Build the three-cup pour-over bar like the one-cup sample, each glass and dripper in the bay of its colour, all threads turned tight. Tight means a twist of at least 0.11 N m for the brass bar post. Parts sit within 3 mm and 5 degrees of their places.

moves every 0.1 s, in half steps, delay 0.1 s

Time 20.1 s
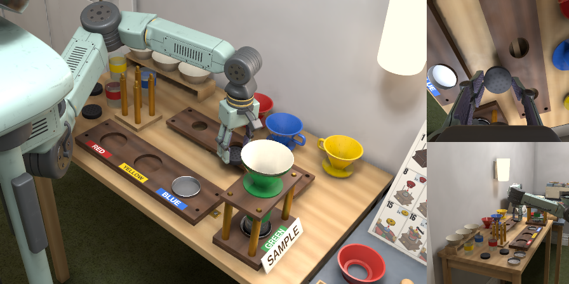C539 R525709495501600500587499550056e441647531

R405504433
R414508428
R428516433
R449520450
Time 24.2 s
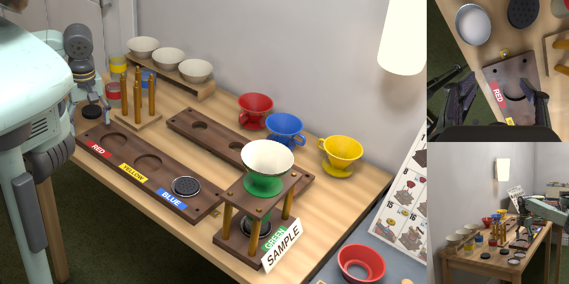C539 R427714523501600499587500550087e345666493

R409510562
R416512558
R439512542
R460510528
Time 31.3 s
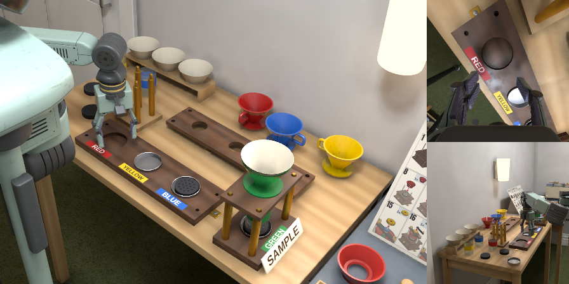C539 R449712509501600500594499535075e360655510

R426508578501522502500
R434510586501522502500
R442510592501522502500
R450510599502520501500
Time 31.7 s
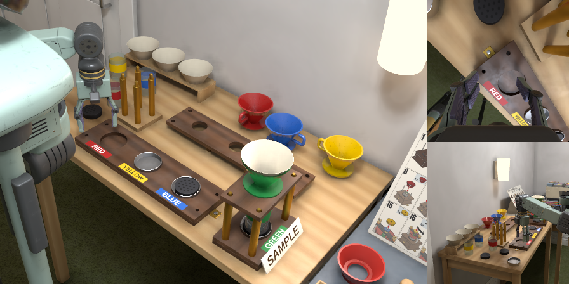C539 R434713525501600499598499520075e349664499

R457510601502520501500
R467512600502520501500
R476514596501518502500
R483512583501514502500
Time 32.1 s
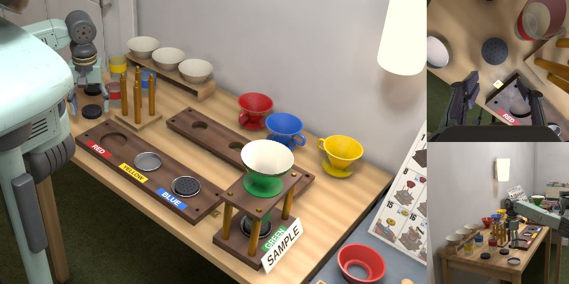C539 R426715545501600499600499506075e349669499

R491508558502510501500
R496506532
R502502514
hold
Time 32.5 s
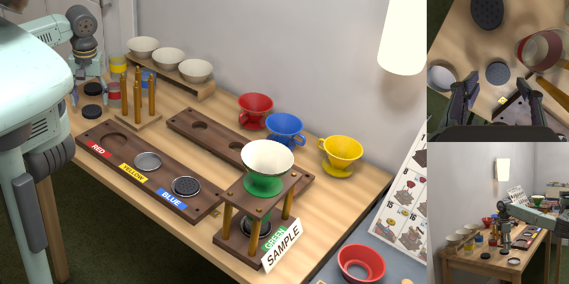C539 R424717555500600500600500500075e352670503

hold
hold
R500514500
R498526501
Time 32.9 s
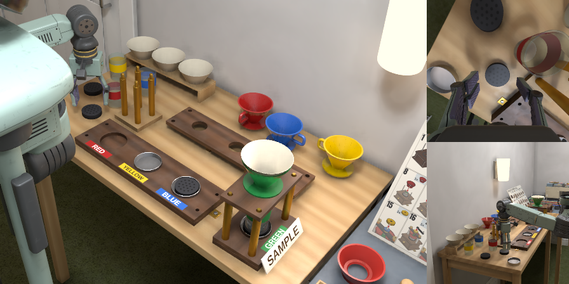C539 R424717556500600500600500500075e352670504

R498532501
R500530500
R500520500
hold
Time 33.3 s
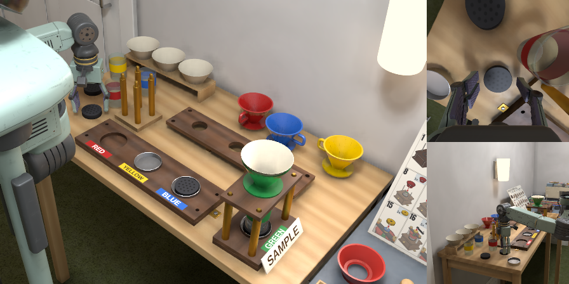C539 R424723556500600500600500500075e351673503

hold
R500498500500500500479
hold
hold
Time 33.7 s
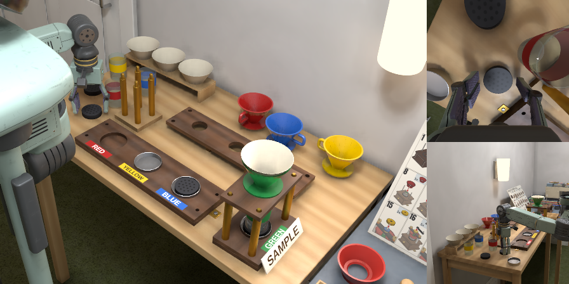C539 R424723556500600500600500500071e351673503

hold
hold
hold
hold
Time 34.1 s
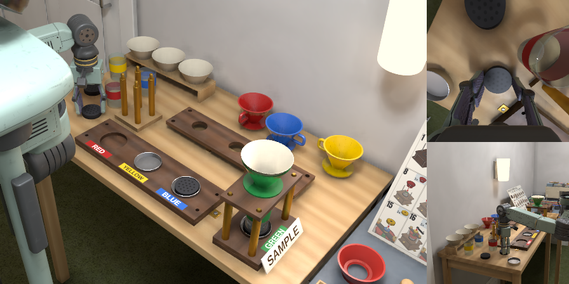C539 R424723556500600500600500500056e351673503

hold
R503488497
R508472492
R520450476
R533438460e507456504
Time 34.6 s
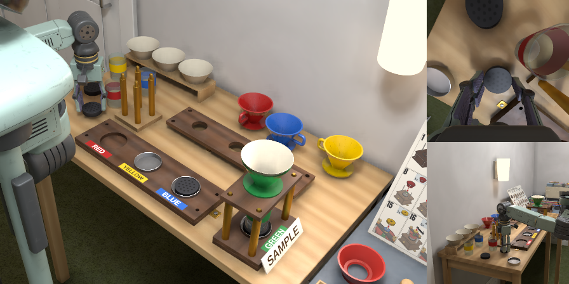C539 R425721555500600500600500500056e352672503

R548444441e508432500
R560460425e513432503
R568476415e520454511
R572486414e527472522
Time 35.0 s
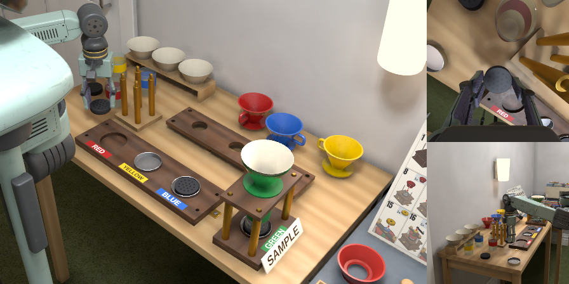C539 R434710544500600501600500500056e354660504

R572494414
R571496412
R573496410
R571498412
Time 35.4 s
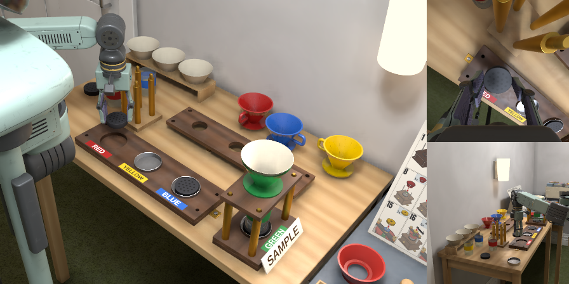C539 R448708526500600501600500500056e360654509

R571500412e566488550
R571502412
R567514419
R561526427
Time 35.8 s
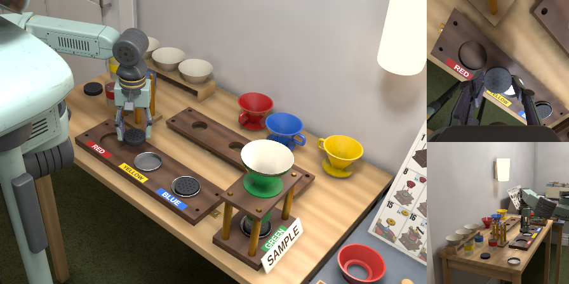C539 R463708508499600501600501500056e373650519

R541532452
R523528471
R509516489
hold
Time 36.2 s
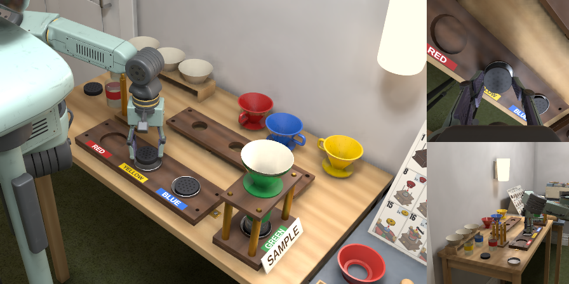C539 R472714497499600500600501500056e386647525

hold
hold
R500512500
R500522500
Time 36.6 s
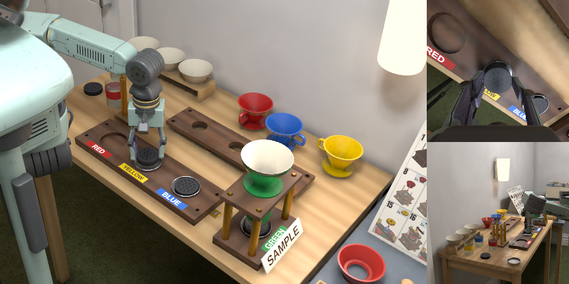C539 R472714497500600500600500500056e387648526

R500526500
R500520500
hold
hold
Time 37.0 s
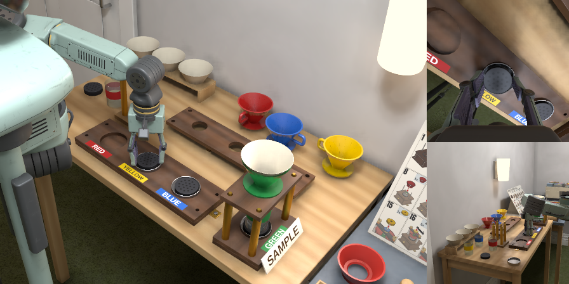C539 R472719497500600500600500500056e387650526

hold
hold
R500502500500500500510
hold
hold
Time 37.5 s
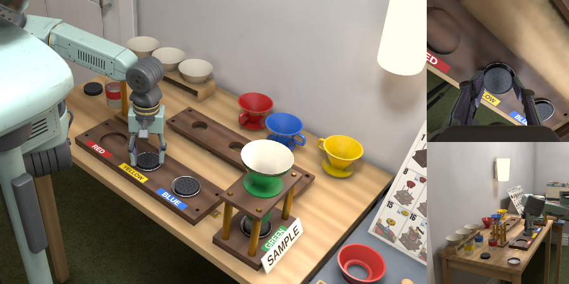C539 R472719497500600500600500500058e387650526

hold
hold
hold
R501492502
R499478502
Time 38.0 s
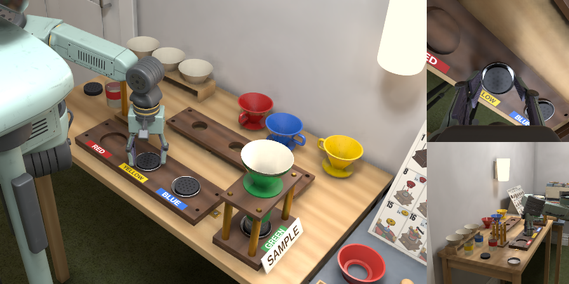C539 R472719497500600500600500500066e387650526

R491462506
R481452514500498500500
R462458527500494500521
R437476544500490500500
